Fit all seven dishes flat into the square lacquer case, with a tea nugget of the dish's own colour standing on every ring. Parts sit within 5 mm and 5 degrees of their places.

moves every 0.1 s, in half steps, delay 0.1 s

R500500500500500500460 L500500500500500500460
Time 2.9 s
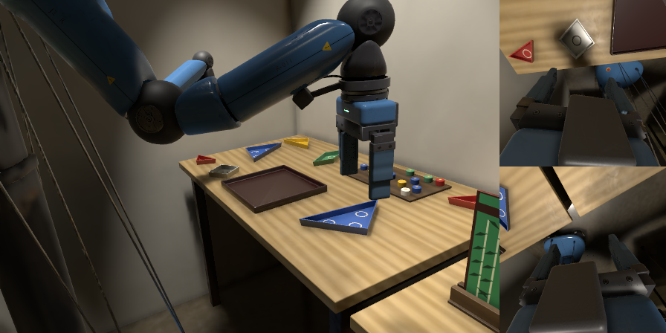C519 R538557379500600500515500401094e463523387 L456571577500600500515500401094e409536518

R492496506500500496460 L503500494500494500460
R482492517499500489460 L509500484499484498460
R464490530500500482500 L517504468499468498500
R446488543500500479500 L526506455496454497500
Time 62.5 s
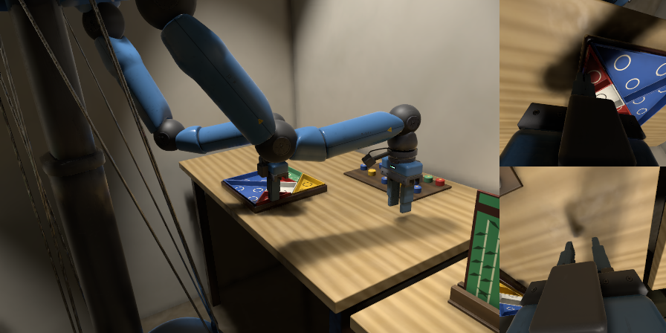C519 R587612461500600500531500405035e509554445 L507616500495599510456489589002e432561514

hold
hold
hold
L500496500
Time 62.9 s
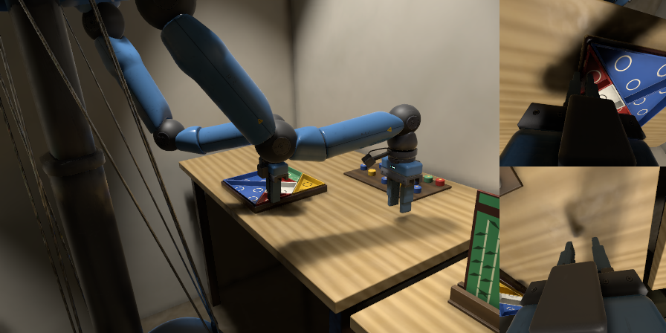C519 R587612461500600500531500405035e509554445 L507616500495599510456489589012e432561514

L500480500
L498466501
L498470508500492500500
L496482518500482500540
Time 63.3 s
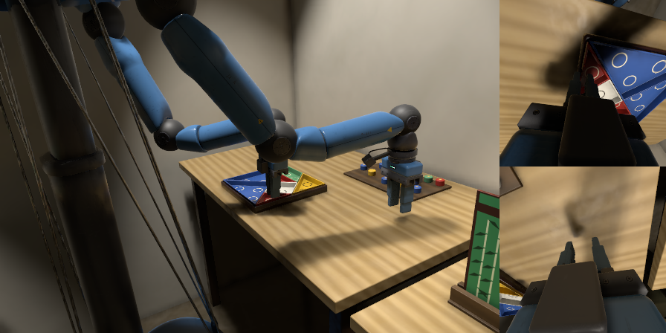C519 R587612461500600500531500405035e509554445 L507611500495599510455489589012e433561514

L491486539499464498540
L486486559497446499540
L485484574497434499540
L484484581499428498540
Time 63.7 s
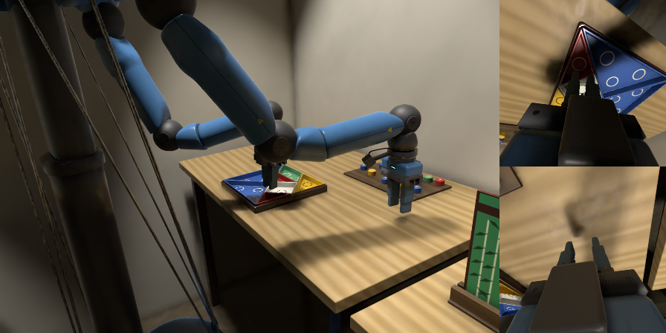C519 R587612461500600500531500405035e509554445 L505608510493600506429491570023e431562517

L483484584499424498530
L482484582499424498500
L482484582501424497500
L483484584501424497500
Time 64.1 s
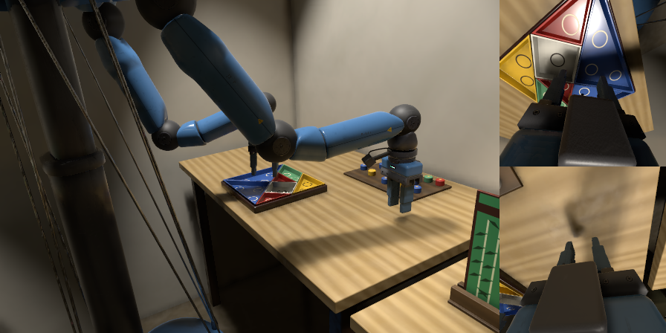C519 R587612461500600500531500405035e509554445 L501604529493600501402493520060e428563523

L484486585501424497500
L485488583503424496500
L485488583503424496500
L483490584501424497500
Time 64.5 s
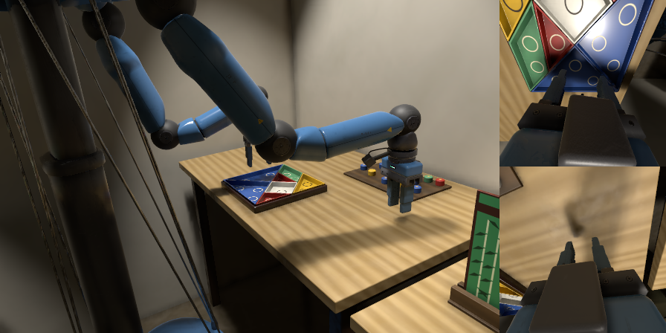C519 R587612461500600500531500405035e509554445 L498601547496600498408496462060e426564529

L484490585502424499500
L484492585503424501500
L484494585504424500500
L484494585504424498500
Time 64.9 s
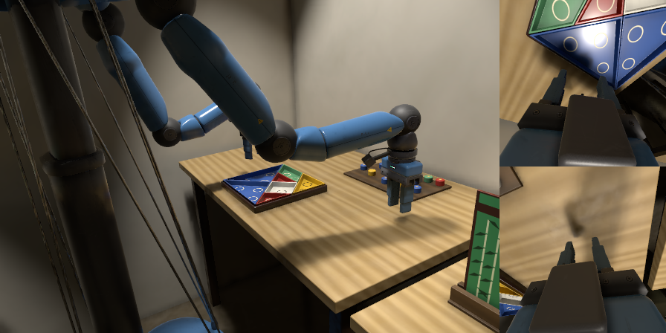C519 R587612461500600500531500405035e509554445 L494600566498600497444497417060e426563535

L483494584504424498500
L485494583504426500500
L487494573503436501500
L489496556503448501500
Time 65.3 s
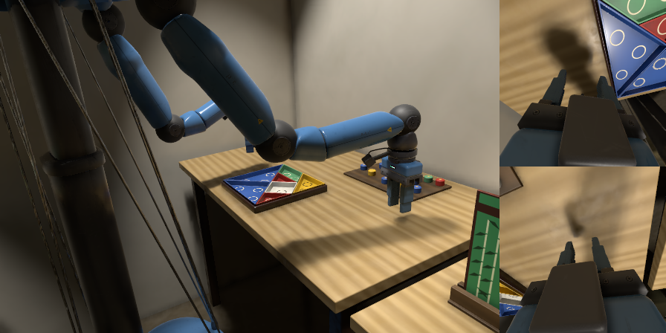C519 R587612461500600500531500405035e509554445 L491598585500600499497499400060e427561541

L494498535503466501500
L496498518502482499500
L498498508
hold
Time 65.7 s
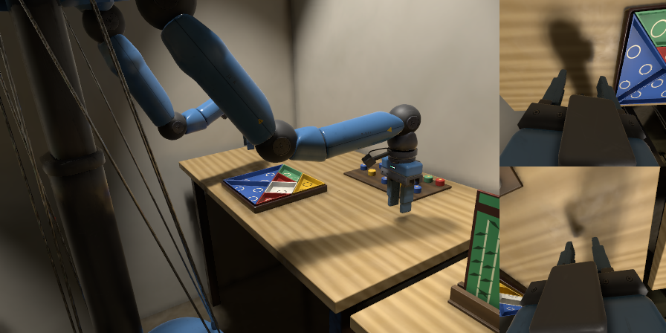C519 R587612461500600500531500405035e509554445 L490598592500600500520500402060e428560545

hold
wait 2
B502498504
B506491517
B513481534
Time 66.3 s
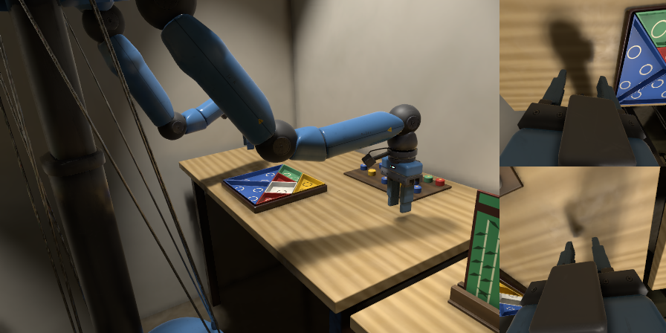C519 R587611462500600500532500405035e509554446 L489598592500600500520500402060e428560545

B520473548
B525467558
B527464564
R503502501500500500500 B527464565
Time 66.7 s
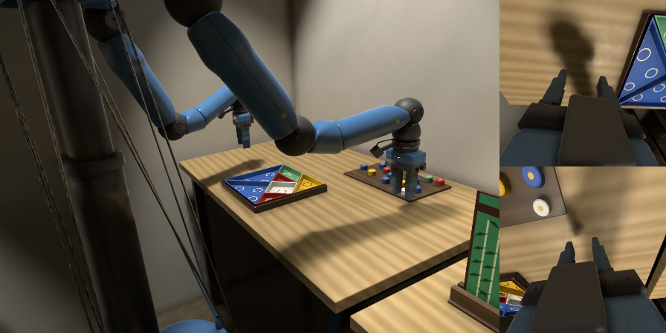C519 R599611482500600500544500410035e524554455 L484598597500600500533500406060e430560543

B524468559
B519475548
B513483534
B506492517
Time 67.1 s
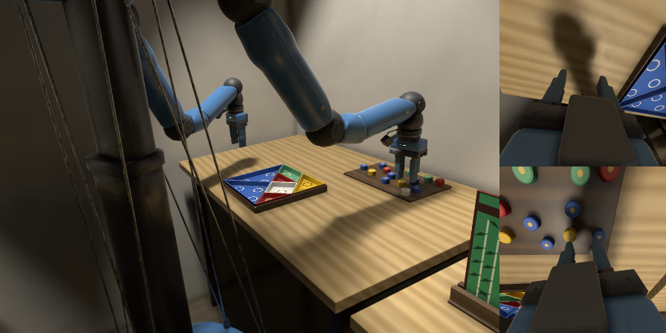C519 R612612510500600500559500420035e542555471 L478598604500600500549500413060e433560540

hold
hold
hold
hold
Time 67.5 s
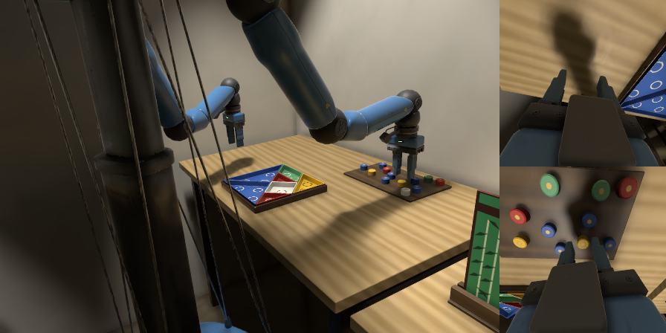C519 R612612515500600500562500421035e544555474 L476598605500600500552500415060e433560540

hold
R505514502 B500500500
R505524504
R501526502500498500500
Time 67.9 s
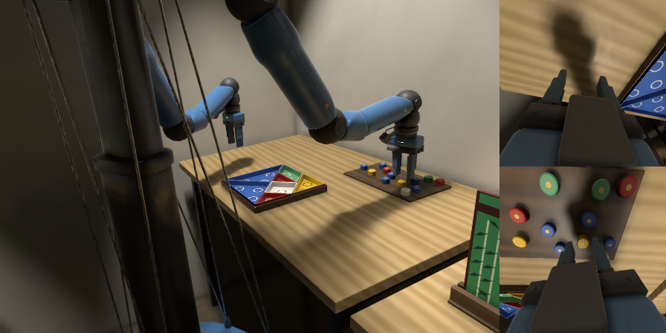C519 R612613515500600500562500421035e544554474 L476598605500600500552500415060e433560540

R498522501
R499516498
R502510499502500499488
hold
